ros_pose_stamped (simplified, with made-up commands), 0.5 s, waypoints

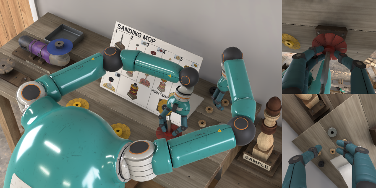R 578 -287 127, 0 -1 -100, -86 50 0, 38, tips 0 -28 145, 12 27 147, -12 27 146. L 366 -165 97, -36 9 -93, 0 -100 -9, 23, tips 0 21 145, 12 -21 146, -12 -17 146. Base. Camera -601 -761 1468, 56 42 -72, 57 -82 -3
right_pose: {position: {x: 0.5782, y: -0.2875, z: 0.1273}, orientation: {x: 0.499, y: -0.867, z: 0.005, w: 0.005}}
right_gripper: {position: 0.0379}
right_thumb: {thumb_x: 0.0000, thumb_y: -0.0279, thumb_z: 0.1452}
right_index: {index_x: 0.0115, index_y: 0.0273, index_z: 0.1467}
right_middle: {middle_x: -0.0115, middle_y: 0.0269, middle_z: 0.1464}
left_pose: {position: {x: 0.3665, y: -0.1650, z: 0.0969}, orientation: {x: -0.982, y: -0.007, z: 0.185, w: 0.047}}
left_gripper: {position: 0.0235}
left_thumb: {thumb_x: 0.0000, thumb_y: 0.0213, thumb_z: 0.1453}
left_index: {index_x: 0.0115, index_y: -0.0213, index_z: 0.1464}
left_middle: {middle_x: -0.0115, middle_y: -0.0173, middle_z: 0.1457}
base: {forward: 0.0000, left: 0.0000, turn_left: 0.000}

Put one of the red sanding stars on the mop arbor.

right_pose: {position: {x: 0.5779, y: -0.2873, z: 0.1277}, orientation: {x: 0.499, y: -0.867, z: 0.006, w: 0.005}}
right_gripper: {position: 0.0375}
right_thumb: {thumb_x: 0.0000, thumb_y: -0.0278, thumb_z: 0.1452}
right_index: {index_x: 0.0115, index_y: 0.0269, index_z: 0.1467}
right_middle: {middle_x: -0.0115, middle_y: 0.0265, middle_z: 0.1465}
left_pose: {position: {x: 0.3657, y: -0.1641, z: 0.0837}, orientation: {x: -0.981, y: -0.008, z: 0.186, w: 0.045}}
left_gripper: {position: 0.0090}
left_thumb: {thumb_x: 0.0000, thumb_y: 0.0110, thumb_z: 0.1420}
left_index: {index_x: 0.0115, index_y: -0.0124, index_z: 0.1441}
left_middle: {middle_x: -0.0115, middle_y: -0.0137, middle_z: 0.1448}
